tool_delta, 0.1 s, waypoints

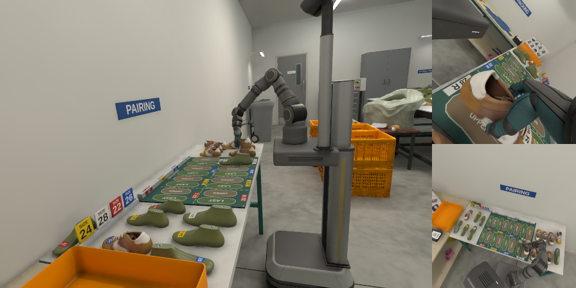R 112 358 1351, 0 100 0, -27 0 -96, 53, tips 13 5 104, 18 68 105, 3 73 105. Base. Camera 464, -2 24 97, 100 9 0

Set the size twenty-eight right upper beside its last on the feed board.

R499500523500500500485t501514499i500491499m500495499 B500500500
